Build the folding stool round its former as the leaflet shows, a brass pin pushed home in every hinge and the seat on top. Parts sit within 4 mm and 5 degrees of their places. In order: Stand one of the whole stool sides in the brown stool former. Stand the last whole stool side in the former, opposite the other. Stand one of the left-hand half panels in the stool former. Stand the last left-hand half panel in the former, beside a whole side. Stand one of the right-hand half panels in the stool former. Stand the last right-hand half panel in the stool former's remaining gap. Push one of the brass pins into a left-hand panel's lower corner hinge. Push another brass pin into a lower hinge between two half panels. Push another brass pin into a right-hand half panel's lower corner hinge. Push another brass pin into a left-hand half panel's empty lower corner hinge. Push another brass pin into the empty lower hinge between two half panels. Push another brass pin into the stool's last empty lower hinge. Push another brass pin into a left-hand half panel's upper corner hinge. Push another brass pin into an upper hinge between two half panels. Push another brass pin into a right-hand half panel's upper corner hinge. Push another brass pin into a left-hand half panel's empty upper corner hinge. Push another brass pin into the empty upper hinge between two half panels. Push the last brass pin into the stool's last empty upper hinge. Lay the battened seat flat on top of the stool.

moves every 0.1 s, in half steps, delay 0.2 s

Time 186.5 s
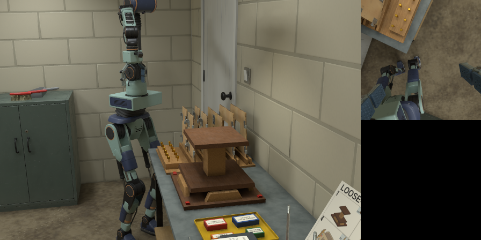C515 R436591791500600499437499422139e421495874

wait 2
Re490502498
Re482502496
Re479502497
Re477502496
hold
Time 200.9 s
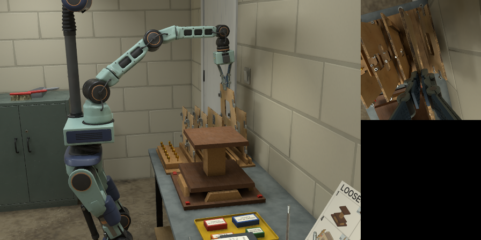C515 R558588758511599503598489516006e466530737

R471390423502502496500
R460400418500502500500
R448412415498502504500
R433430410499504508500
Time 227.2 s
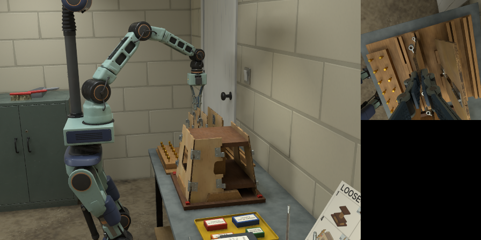C515 R522622784500600499598500518006e452519743

R494414495504514502500e474476488
R488396488502528505500
R480384480502546510500
R476382471503562512500
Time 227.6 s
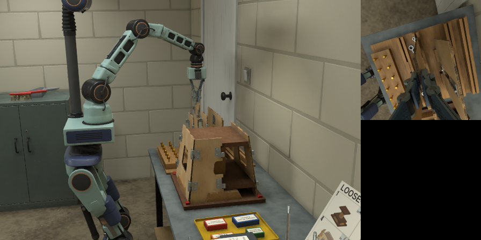C515 R521608783499600501599501511006e447514740

R477380459503568512500
R478382451502566514500
R484386442501560513500
R495392434498554510500
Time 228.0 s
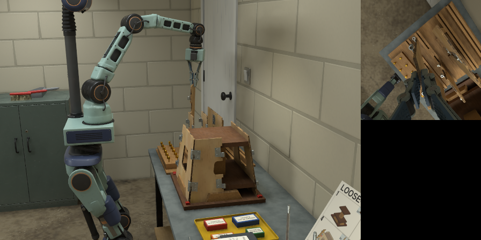C515 R517586777493600504596508473006e442509735

R511404422496550505500
R527416411493546501500
R545434402493540497500
R558454397491536491500
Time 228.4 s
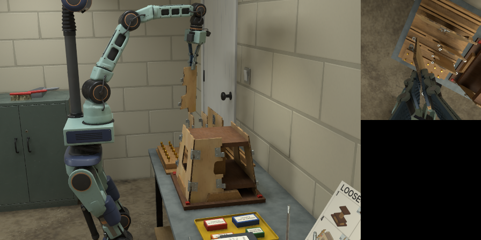C515 R516560760489599507573513432006e442507728

R568478394491532487500
R570498398493530486500
R570526400495530487500
R564550406496528489500
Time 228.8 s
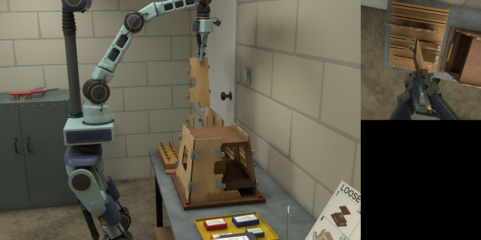C515 R529552738497600503553504415006e449510723

R546580422500524496500e511506490
R530602439504522500500e508504493
R518614451505518502500e509506491
R511618457506514505500e516512490
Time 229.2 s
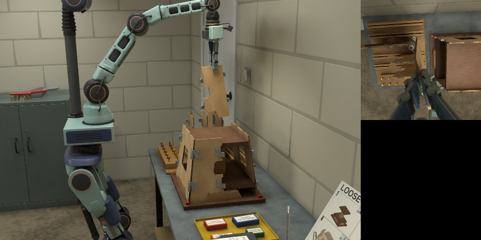C515 R540562720503600502536501407006e452511720

R507620459506512505500
R509620456506512505500
R509616456506512505500
R509614456504510506500
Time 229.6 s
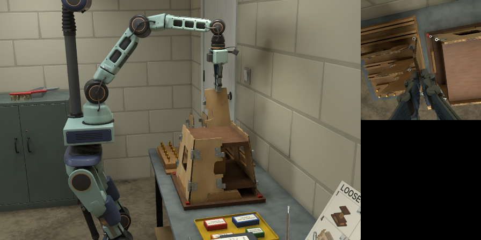C515 R544588710501600507525507403006e456513717

R507594466503506503500
R503570479502504501500
R500536491
hold
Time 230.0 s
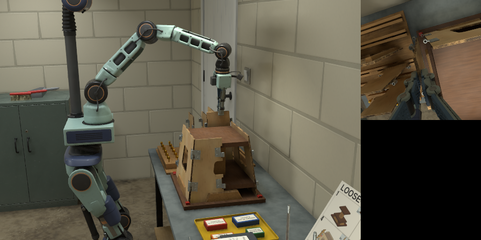C515 R546612701498599512517512402006e464520713

R500498500
hold
R500500496
R500504480
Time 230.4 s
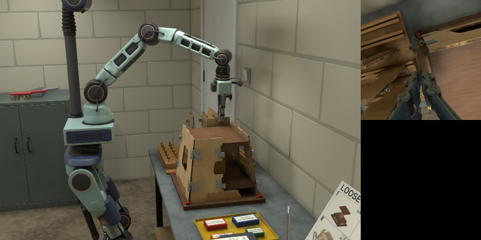C515 R546617700498599511516512402006e465521713

R502510466
R502516472
R500516489
R500510500
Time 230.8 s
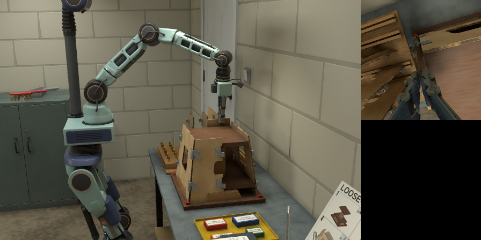C515 R546619696498599512516512402006e466522711

hold
hold
R498502499500500500518
hold
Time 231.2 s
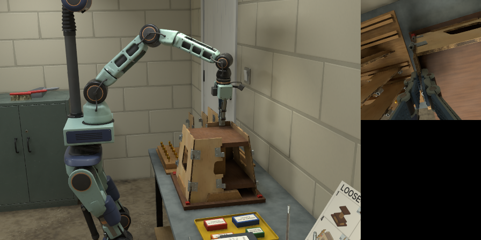C515 R546621695498599512517512402006e467523710

R500502500
hold
R500496500
R499468497500502500500
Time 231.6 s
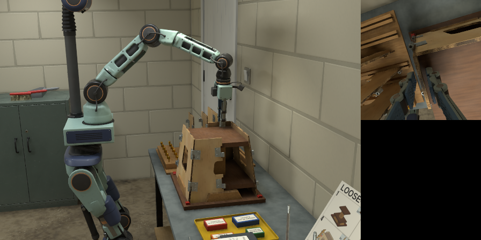C515 R546621694498599512517512402024e467523710

R496444498499506502500
R484444515497522503500e475478522
R467464538496542505503e462468540
R451482564493562506500e449462554
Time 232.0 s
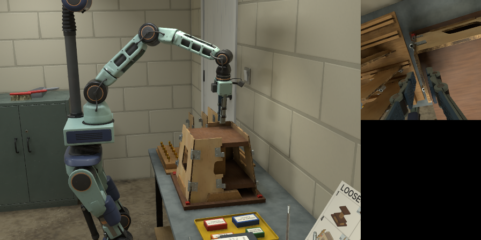C515 R546615694498599512514512402024e466521710

R441490577491576505504
R436494583489582506500
R434494582489584504500
R437498581488584501500
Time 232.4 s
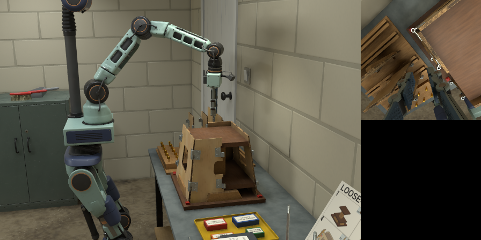C515 R536610706499600507472507404029e455513721

R437502581488584501500
R440504580489582500500
R447506573488576497500e446494550
R458518554490558498500
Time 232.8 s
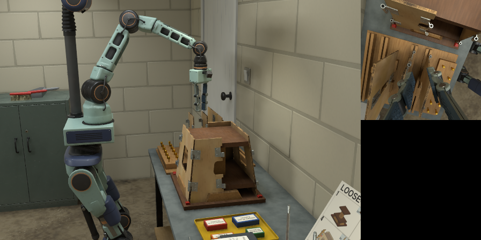C515 R520609727501600498416499446029e436506735

R475528535495536498500
R489522515498518499500
hold
R500500500500500500500
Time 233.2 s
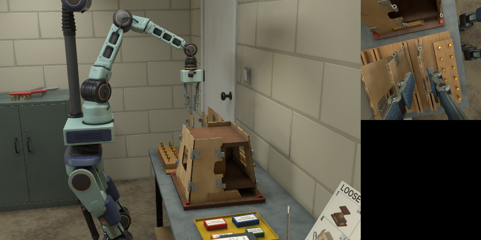C515 R513613737502600491402500481029e431507742

hold
R500502500
R500516500
R502532501498500499500
R503540499
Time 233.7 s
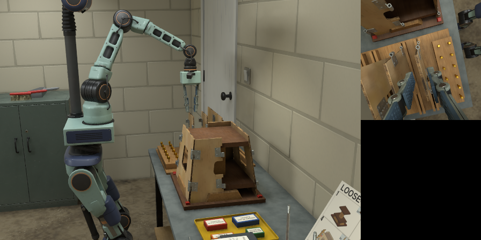C515 R513614737502600491402500481029e431507742

R502538501498500499472
R501522498
hold
R500500500
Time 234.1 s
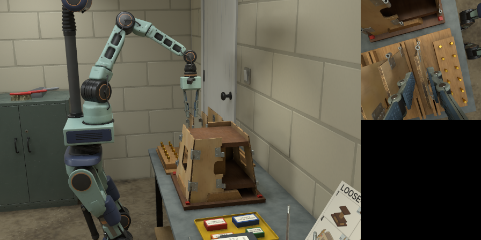C515 R513622737502599490402500482027e434510745

hold
hold
R500496500
R500472500
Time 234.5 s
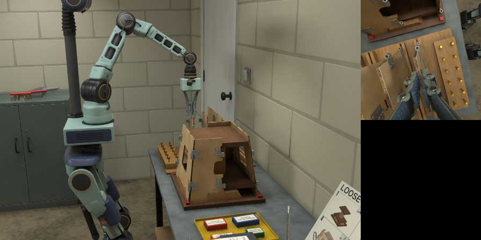C515 R513622737502599490402500481006e434510745

R498442499
R485426489502500505500
R468424474503500512500
R447428447504500520500
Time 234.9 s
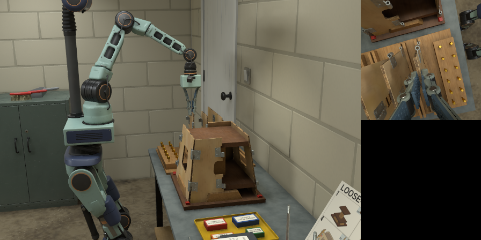C515 R512614737502599490402500481006e431506741

R430436422504498526500
R433448401504492526500
R447456390501488522500
R467464380498484519500
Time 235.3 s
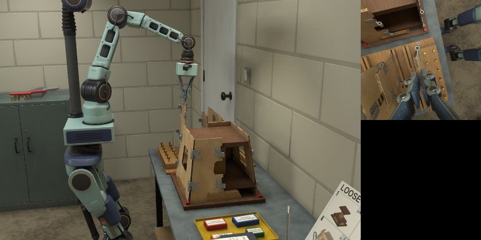C515 R500599724488599493403487480006e425500729

R483472372497478512500e517502481
R498478368497476507500
R505480368496474505500
R509480368494474504500
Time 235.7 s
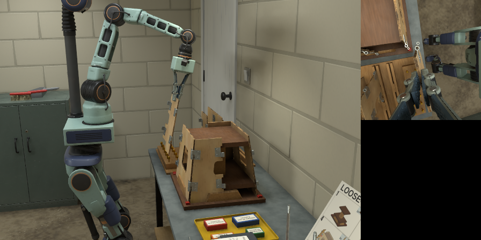C515 R494592697478597490409476467006e428500723

R511480369492474503500
R511480369493474501500
R513480370495472502500
R519484370497470503500
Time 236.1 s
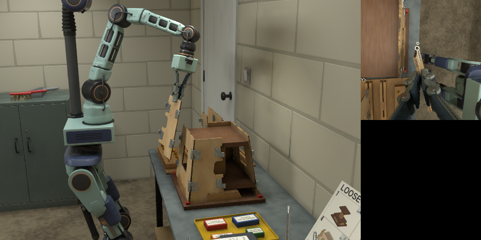C515 R496588672478596484416472453006e433501719

R530490371497466503500
R547500376499458502500
R564510384502450501500
R582524401503446499500
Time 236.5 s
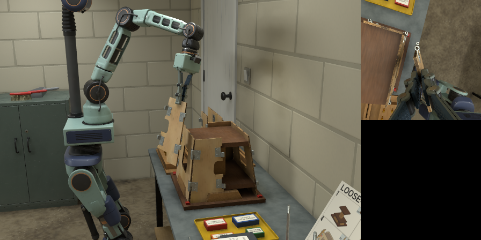C515 R501585640481595477432470433006e448507709

R598534419503444497500
R609542444506444496500
R617550465508446493500
R620556493509454489500
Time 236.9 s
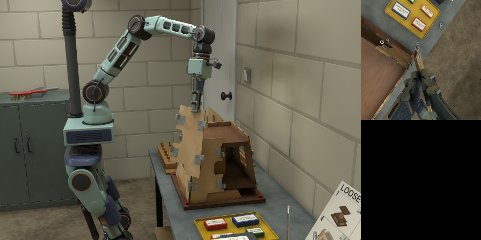C515 R516590622489596475460473413006e458515698

R621560515510460487500
R617566533511466485500
R606570543511472485500
R579566540508480488500e531548494
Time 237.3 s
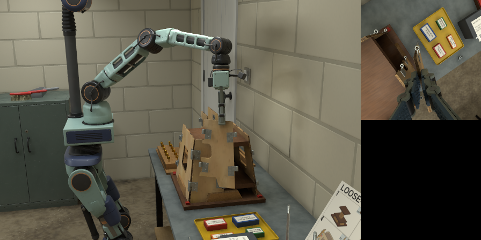C515 R544603619504598482494483402006e472533683

R550558531506488492500
R525532518
R507510508
hold
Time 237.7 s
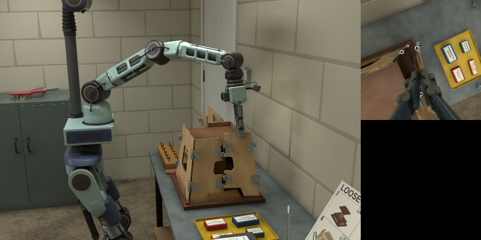C515 R558616626512599489505488401006e476540682

hold
hold
hold
R500502515498500499500
R498504530498498499500
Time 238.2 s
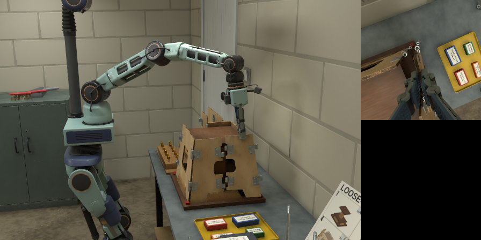C515 R559617627512599489506488401006e476541682

R493502534498496499500
R488504526499494502500
R489506515501490503500
R491508509501486503500
